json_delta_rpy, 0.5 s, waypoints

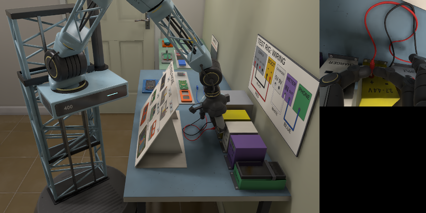R 554 432 50, 0 28 -96, -91 40 12, 3, tips 0 -16 159, 30 94 176, 0 10 161, -30 95 177. Base. Camera 1170 -339 683, -70 53 -49, 60 80 1

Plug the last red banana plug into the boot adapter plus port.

{"arm": {"position": {"x": -3.0, "y": -5.1, "z": -1.2}, "rotation": {"roll": 0.2, "pitch": -0.1, "yaw": 0.2}, "grip": 0.00, "thumb": {"thumb_x": 0.0, "thumb_y": 11.0, "thumb_z": -8.0}, "index": {"index_x": 0.0, "index_y": 0.7, "index_z": -0.4}, "middle": {"middle_x": 0.0, "middle_y": -10.0, "middle_z": -5.0}, "ring": {"ring_x": 0.0, "ring_y": 0.4, "ring_z": -0.6}}, "base": {"forward": 0.1, "left": 0.0, "turn_left": 0.0}}
